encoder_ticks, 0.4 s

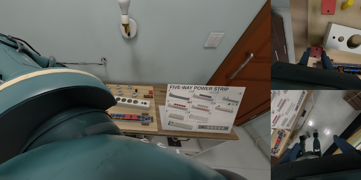R joints 134 48 -104 111 -57 98 -118, 367 -196 437, 0 0 -100, 0 -100 0, 110. L joints 52 109 -104 108 86 -38 34, 166 553 48, 0 0 -100, 57 -82 0, 35. Torso joints 450. Base. Head 47 45. Camera 85 60 601, 48 52 -70, 73 -68 0
3570,2599,863,3316,1404,3160,702,110,2636,3289,863,3273,3032,1614,2432,35,450,0,0,2048,2585,2555

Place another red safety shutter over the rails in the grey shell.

3568,2600,862,3319,1402,3157,703,110,2639,3312,910,3431,2903,1545,2257,0,452,0,0,2048,2585,2555
